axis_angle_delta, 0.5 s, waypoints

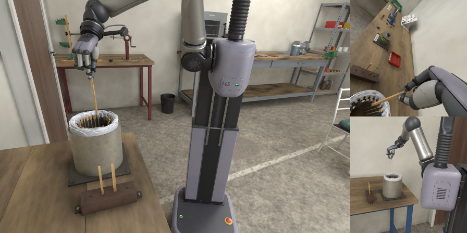R 363 -466 341, 6 0 -100, 99 -8 6, 0, tips 13 31 104, 14 44 106, 6 37 62, -8 33 52. Base. Camera 925 -188 498, -90 -4 -43, -7 100 6

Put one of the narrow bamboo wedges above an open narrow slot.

position: -7.5 -1.6 -2.0; rotation: 0.01 0.07 -1.00 5.9; thumb: 0.1 0.3 -0.1; index: 0.0 -0.3 -0.1; middle: 0.0 0.0 -0.1; ring: 0.0 0.0 0.1
base: 0.0 0.0 0.0
